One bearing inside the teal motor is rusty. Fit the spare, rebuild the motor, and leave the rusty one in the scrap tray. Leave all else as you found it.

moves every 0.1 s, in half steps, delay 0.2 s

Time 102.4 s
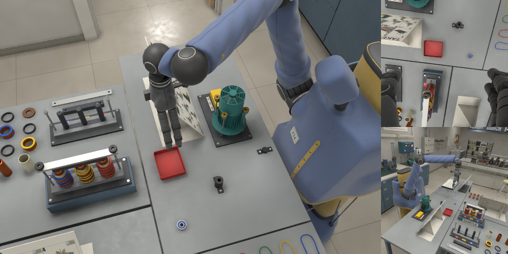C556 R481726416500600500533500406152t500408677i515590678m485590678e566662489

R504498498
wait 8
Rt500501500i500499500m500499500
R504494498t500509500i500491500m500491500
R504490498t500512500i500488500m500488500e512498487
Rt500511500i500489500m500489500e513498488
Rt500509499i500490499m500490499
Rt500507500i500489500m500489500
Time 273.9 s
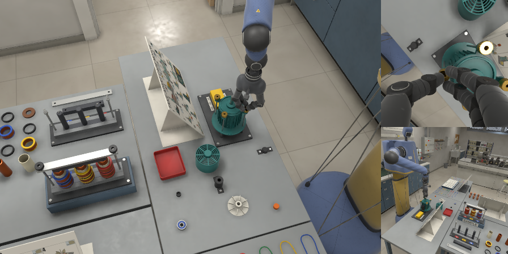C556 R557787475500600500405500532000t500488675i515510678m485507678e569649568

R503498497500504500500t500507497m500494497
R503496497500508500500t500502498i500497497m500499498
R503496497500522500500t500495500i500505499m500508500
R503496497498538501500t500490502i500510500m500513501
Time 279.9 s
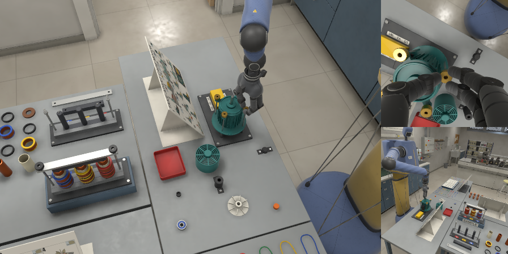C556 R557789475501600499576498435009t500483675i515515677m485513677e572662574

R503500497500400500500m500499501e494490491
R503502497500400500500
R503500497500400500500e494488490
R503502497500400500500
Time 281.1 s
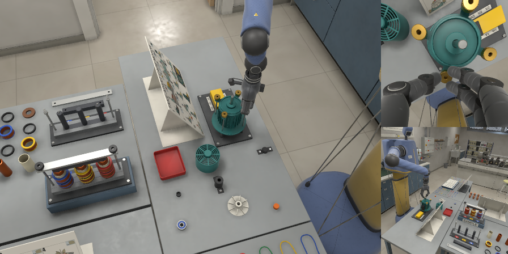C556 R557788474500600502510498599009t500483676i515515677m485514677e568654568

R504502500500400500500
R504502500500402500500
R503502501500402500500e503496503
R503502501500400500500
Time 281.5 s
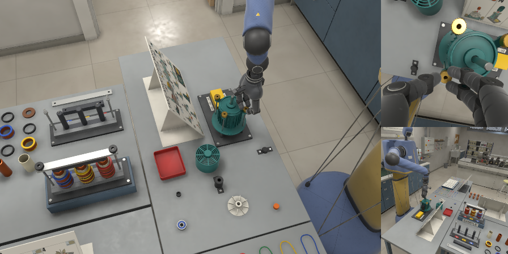C556 R558788474499600502442498581009t500483676i515514677m485513677e568652568

R502502499500422500500
R502502499500460500500e503498507
hold
hold
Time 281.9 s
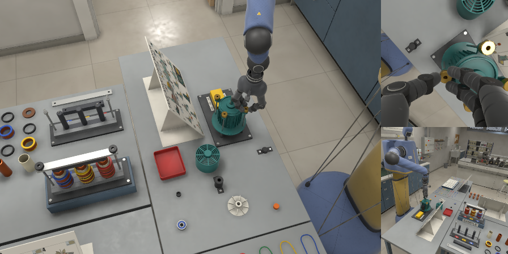C556 R558788475498600501406498533009t500482676i515514677m485513677e568651568

hold
R503502497t500502499i500499500
R503502497500504500500t500501500i500499500
R503502497500512500500t500498500i500502500m500502500
R504500498501524502500t500497500i500503500m500503500
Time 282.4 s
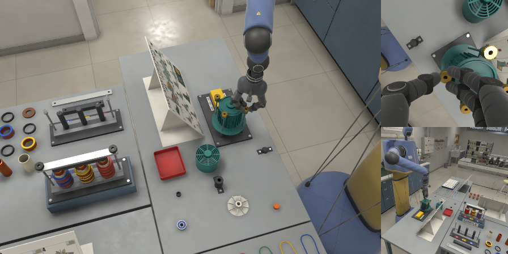C556 R558788475498600501405498532009t500482676i515514677m485513677e568650568

R503494497501552502500t500496500i500504500m500504500
R503486497500582500500e504504505
R503480497500596500500i500502500m500502500e505498507
R503476497500596500500i500502500m500503500e506496509
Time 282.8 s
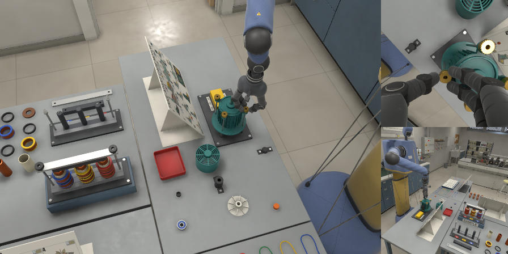C556 R558788474498600501417498556015t500479676i515517677m485516677e568651568

R503478497500598500500i500502500m500503500
R504484498500600500500i500502501m500503501
R504492505502602499500i500502501e507512512
R506494509503600501500e509510516
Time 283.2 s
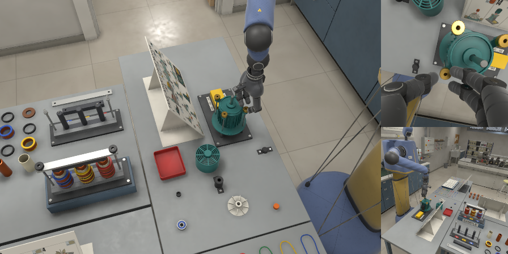C556 R558784474500600501473499596019t500478676i515519677m485519677e569651569

R509496511501600502500e514510523
R511498517500602500500e519510531
R512498523500604500500
R512498530502604499500
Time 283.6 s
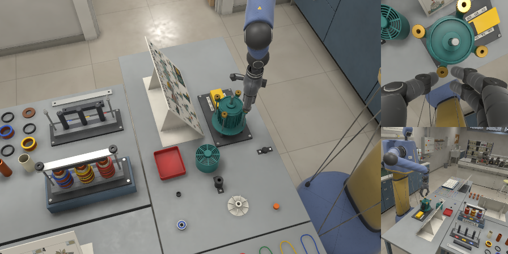C556 R559783477501600501545498589020t500478676i515520678m485521678e571653573

R509496533500606500500
R504498537500608500500e538512545
R501498539501608502500e534508542
R494496539502610499500e537512543
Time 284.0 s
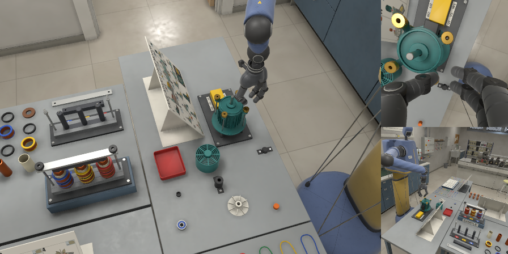C556 R560783483502600500594498533020t500478676i515521678m485521678e577656581

R489496537502610499500e533508538
R486502534502610499500e532516537
R479494528501610502500e527504528
R481498523500608500500
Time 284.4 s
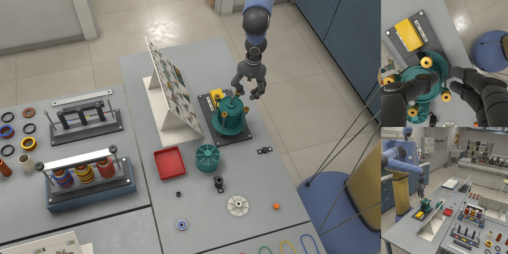C556 R558784492502600499590498456020t500478676i515521678m485521678e584658589

R482496518500604500500
R486500512502602499500e512512513
R488496507503602501500e508508510
R493498503503600501500e505506507
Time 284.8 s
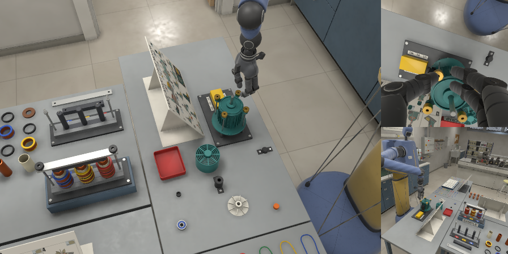C556 R554784497501600498532498405020t500478676i515521678m485521678e587659593

R497504503500600500500e506508504
R500508500500600500500
R502512499500598500500
R503512497501598502500e500516500
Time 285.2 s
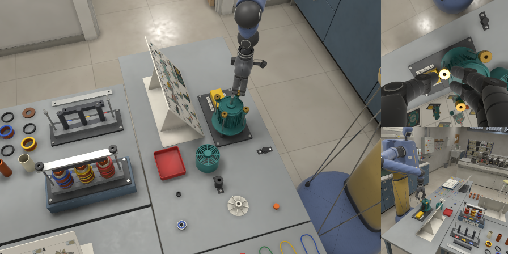C556 R552784498500600498461498408020t500478676i515521678m485521678e588661593

R504512498501598502500e499512498
R505512496500596500500e499514498
R503512497500586500500e501514502
R503504497500550500500
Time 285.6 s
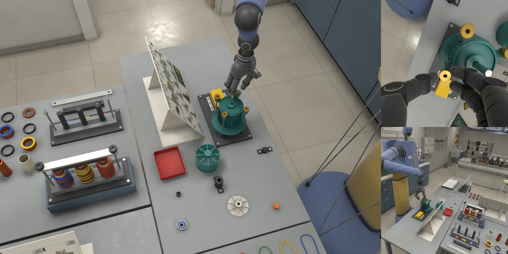C556 R552788498499600499410498456020t500478676i515521678m485521678e587664592

R504500498
hold
hold
R502496499t500504500i500495500m500495500
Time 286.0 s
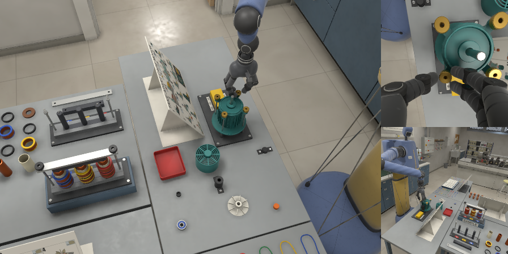C556 R552789497499600500401499486020t500478676i515521678m485521678e587664592

hold
R502496499500498500500t500504500m500494500
R502498499500494500500t500504500i500495500m500494500
R502498499501480502500t500499500i500495500m500494500
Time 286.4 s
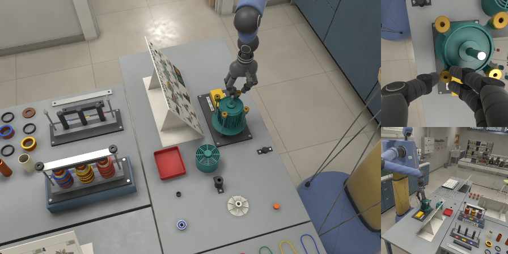C556 R552789497499600500401499485013t500481676i515516678m485517678e587664592

R502498499501464502500t500499500i500499500m500494499
R502498499500438500500i500501500m500493499
R504498498500416500500t500504499i500497499m500496498e503494503
R504498498500406500500t500506498i500494498m500496498
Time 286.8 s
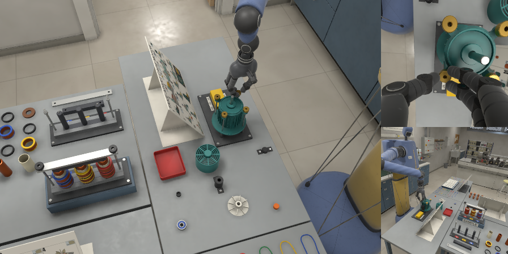C556 R551789498498600499409498459011t500480677i515515678m485512679e587664592

R504498498500402500500
R504498498500402500500e500496500
R504498498500404500500
R501498497500404500500m500497499
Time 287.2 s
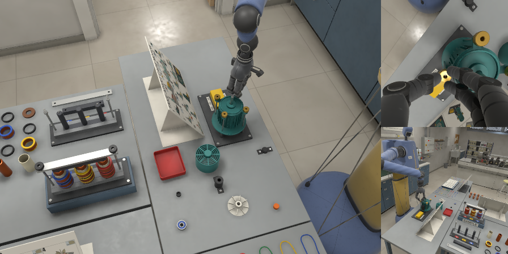C556 R551789498499600499455498411006t500483676i515513678m485510677e587663592

R502500499500402500500i500497499e496496495
R502500499500400500500
R502500499500400500500e495490493
R502500499500400500500
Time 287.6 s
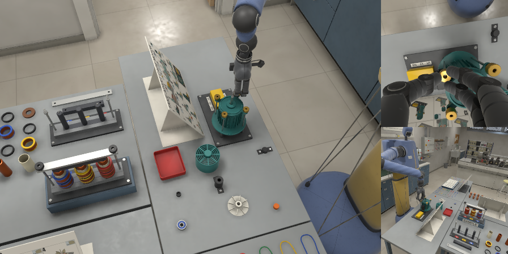C556 R551789498500600498524498403005t500484676i515512678m485510677e586661592

R501500497500400500500
R501500497500400500500e492492490
R501500497500398500500
R501500497500398500500
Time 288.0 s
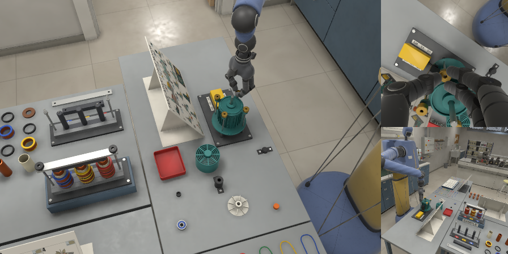C556 R551789497501600499582498443005t500484675i515512678m485510677e585659590

R502500499501400502500e495496493
R502500499501402502500
R501500497500400500500e492490490
R501500497500400500500
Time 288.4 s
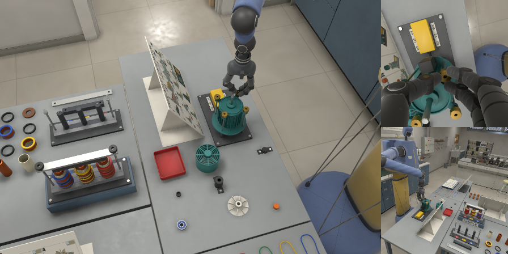C556 R551789497501600500599499513005t500484675i515512678m485510677e584657589

R503500497501400502500
R504500498501398502500e498496496
R501500497500398500500
R501500497500400500500e500494500
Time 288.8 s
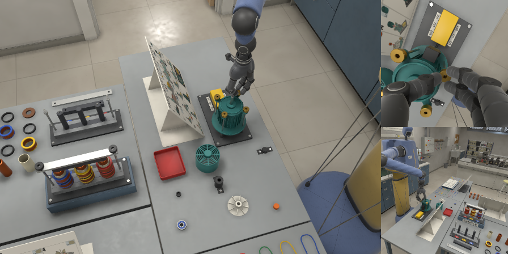C556 R551789497501600501565498576005t500484675i515513678m485510677e582655587

R503500497500400500500
R503500497498402501500e499490498
R503500497498400501500
R503500497498398501500
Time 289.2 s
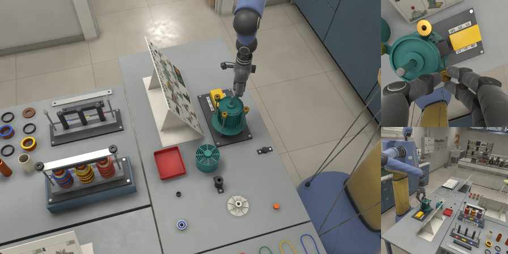C556 R551789497500600502499498600005t500484675i515513677m485510677e582653586

R504500498500400500500e503496503
R504500498500400500500
R503500497498402501500e503490501
R503500497498432501500
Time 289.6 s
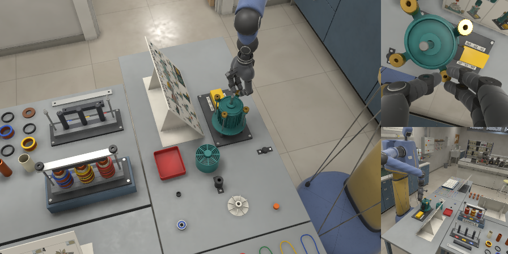C556 R552789497499600502433498574005t500484675i515513677m485510677e582651586

R503500497500470500500
R503500497500494500500t500501500
hold
Ri500497499
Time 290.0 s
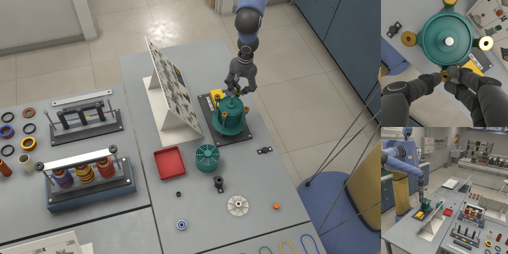C556 R552789497499600501413499549005t500484675i515513678m485510678e582650586

R502500495500502500500t500501500i500499500m500499500e502512504
R502498495500506500500t500499500i500501500m500501500e506520510
R502496495500518500500t500498500i500502500m500502500e511530517
R503494497501534502500t500497500i500503500m500503500
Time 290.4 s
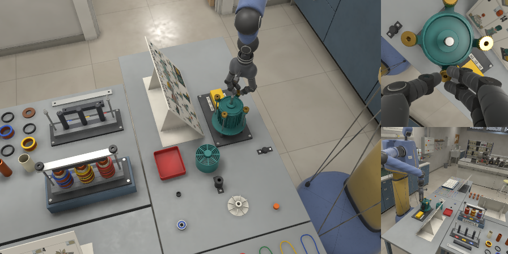C556 R552788497499600501414499551006t500484676i515513678m485511678e582651586

R501492497501560502500t500498500i500502500
R500490496500584500500t500501500m500501500
R501492497500596500500t500501500i500502500m500505500e505508507
R499494498500600500500t500500501i500502500e505506507
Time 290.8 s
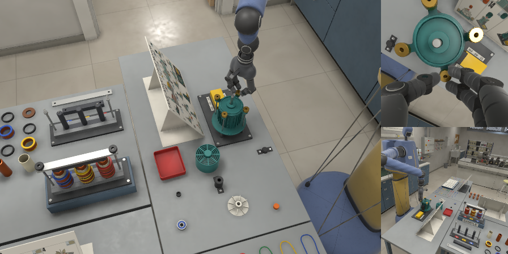C556 R552788497499600501441499580010t500481676i515515678m485513678e583655588

R499496498500600500500
R501496497501598502500e505510507
R501498497501598502500t500499500i500501500
R502498499500600500500e504508505
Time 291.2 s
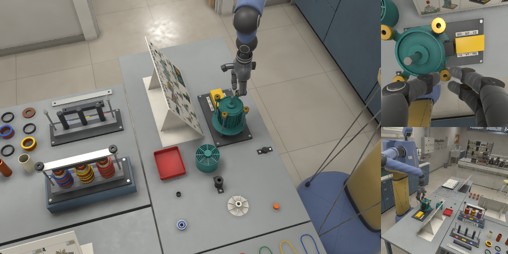C556 R551787497500600501508499600014t500481677i515517678m485518678e583656588

R502496499500600500500
R502498499500600500500
R502498499500598500500e507512508
R503496501500598500500
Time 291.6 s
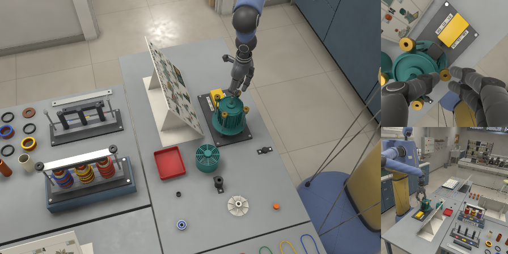C556 R551787497501600500573499569015t500481676i515518678m485518678e584658589

R502496499501596502500
R504498500503590501500e504508505
R504498498500586500500
R504496498500592500500
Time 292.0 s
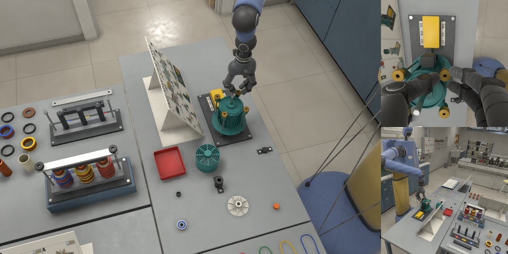C556 R551787497501600500600499507015t500480676i515518678m485518678e585660590

R504498500500598500500
R504498498500598500500
R502498499502598499500
R502496499502600499500
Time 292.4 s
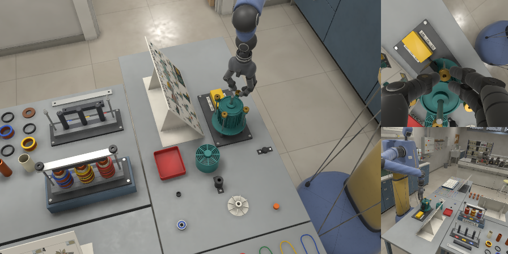C556 R551787497501600499582499442015t500480676i515518678m485518678e586662592

R503496497501598502500
R504496498501600502500
R504498498500600500500
R504498498500598500500
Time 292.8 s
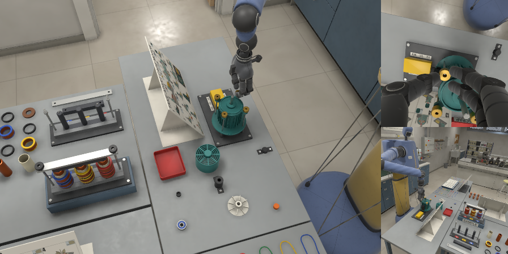C556 R551787497500600499523499403015t500480676i515518678m485518678e587665593

R504498498502598499500e491472495
R503496497502598499500
R500494496500600500500e498490501
R506500498500600500500
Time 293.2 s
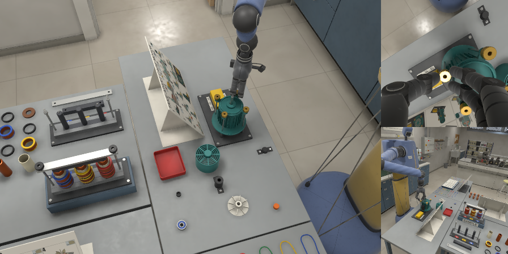C556 R551787497500600500453500412015t500480676i515518678m485518678e586662591

R502498499500600500500
R502498499500600500500e503508503
R504500498500600500500
R503500497500588500500
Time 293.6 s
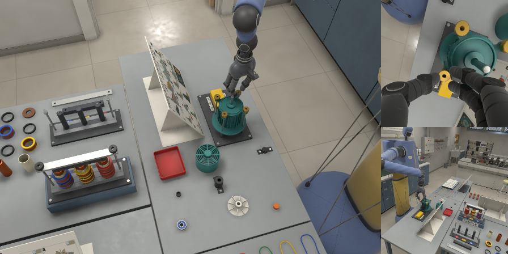C556 R551788497500600500406500465015t500480676i515518678m485518678e587664592

R504500498502552499500
hold
R504496498501502502500
hold
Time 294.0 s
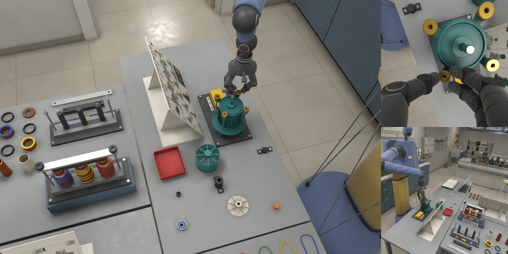C556 R551788497500600500400500506015t500480676i515518678m485518678e586665592

hold
R502498499t500504500i500496500m500496500
hold
R502498499500498500500t500504500i500496500m500496500e500494500
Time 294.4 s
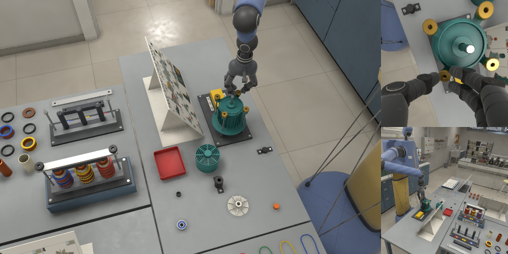C556 R551788497500600500400500506014t500481676i515517678m485517678e587665592

R502496499500492500500t500505500i500496500m500495500
R501496497500480500500i500496500m500495500
R501498497500464500500t500505500i500496500m500495500
R502498499500436500500t500505500i500496500m500495500
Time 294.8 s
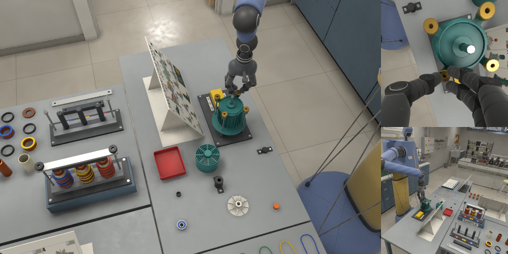C556 R551788497500600500400500499003t500486677i515512678m485512678e586664592

R502498499500412500500t500505500i500496500e500494500
R502500499500402500500t500502499i500499500m500498499
R501500497500400500500t500506497i500495498m500495498
R502500499500398500500t500510494i500492496m500492496e501498502
